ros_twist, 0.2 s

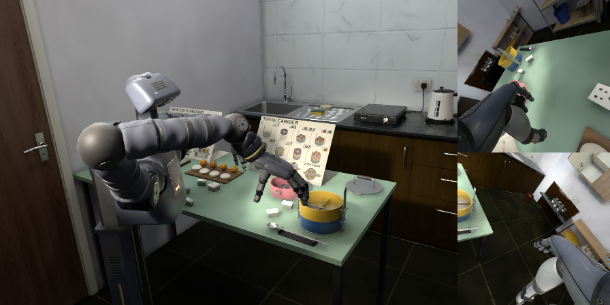R 462 -270 323, 0 0 -100, 100 0 0, 96, tips 15 -12 123, 21 106 124, 4 106 125, -13 107 122, -28 104 102. L 298 515 103, 11 7 -99, -50 86 1, 43, tips 15 -7 124, 15 -87 125, 6 -43 74, -10 -40 66, -21 -39 60. Base. Camera 440 -1147 764, -11 94 -33, 99 9 -7

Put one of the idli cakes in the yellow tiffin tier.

right_twist: {linear: {x: 0.000, y: 0.000, z: 0.000}, angular: {x: 0.00, y: 0.00, z: 0.00}}
right_gripper: {position: 0.096}
right_thumb: {thumb_x: 0.000, thumb_y: 0.000, thumb_z: 0.000}
right_index: {index_x: 0.000, index_y: 0.000, index_z: 0.000}
right_middle: {middle_x: 0.000, middle_y: 0.000, middle_z: 0.000}
right_ring: {ring_x: 0.000, ring_y: 0.000, ring_z: 0.000}
right_little: {little_x: 0.000, little_y: 0.000, little_z: 0.000}
left_twist: {linear: {x: -0.168, y: 0.149, z: -0.078}, angular: {x: 0.03, y: -0.09, z: -0.56}}
left_gripper: {position: 0.044}
left_thumb: {thumb_x: 0.000, thumb_y: 0.000, thumb_z: 0.000}
left_index: {index_x: 0.000, index_y: 0.000, index_z: 0.000}
left_middle: {middle_x: 0.000, middle_y: 0.000, middle_z: 0.000}
left_ring: {ring_x: 0.000, ring_y: 0.000, ring_z: 0.000}
left_little: {little_x: 0.000, little_y: 0.000, little_z: 0.000}
cmd_vel: {linear: {x: 0.000, y: 0.000}, angular: {z: 0.00}}
